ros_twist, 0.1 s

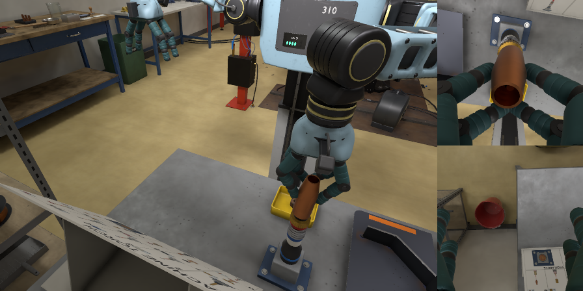R 365 -372 347, 0 0 -100, 0 100 0, 112, tips 19 -66 131, 19 66 131, -19 66 131, -19 -66 131. L 574 120 243, 0 0 -100, 18 -98 0, 22, tips 19 18 129, 19 -20 131, -19 -5 125, -19 4 125. Base. Camera 914 136 554, -71 -39 -59, -48 88 0

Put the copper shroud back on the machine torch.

right_twist: {linear: {x: 0.000, y: 0.000, z: 0.000}, angular: {x: 0.00, y: 0.00, z: 0.00}}
right_gripper: {position: 0.112}
right_thumb: {thumb_x: 0.000, thumb_y: 0.000, thumb_z: 0.000}
right_index: {index_x: 0.000, index_y: 0.000, index_z: 0.000}
right_middle: {middle_x: 0.000, middle_y: 0.000, middle_z: 0.000}
right_ring: {ring_x: 0.000, ring_y: 0.000, ring_z: 0.000}
left_twist: {linear: {x: 0.001, y: -0.002, z: -0.043}, angular: {x: 0.00, y: 0.00, z: 0.00}}
left_gripper: {position: 0.007}
left_thumb: {thumb_x: 0.000, thumb_y: 0.000, thumb_z: 0.000}
left_index: {index_x: 0.000, index_y: 0.000, index_z: 0.000}
left_middle: {middle_x: 0.000, middle_y: 0.000, middle_z: 0.000}
left_ring: {ring_x: 0.000, ring_y: 0.000, ring_z: 0.000}
cmd_vel: {linear: {x: 0.000, y: 0.000}, angular: {z: 0.00}}
